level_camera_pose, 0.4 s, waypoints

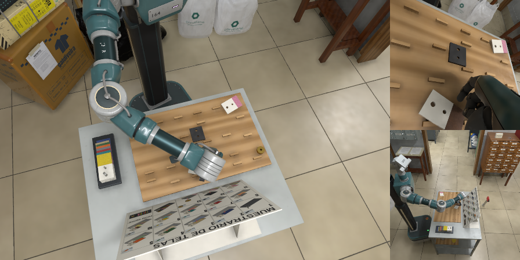R 57 909 280, -4 97 -22, 18 23 96, 35, tips 15 12 112, 15 81 114, 6 43 74, -10 40 66, -22 39 60. Base. Camera 946, 3 90 43, 100 -3 0
R514727320496597478518523596035t500500500i500500500m500500500r500500500l500500500 B500500500

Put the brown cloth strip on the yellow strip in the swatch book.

R514733320496597478518523596035t500500499i500500498m500500501l501500500
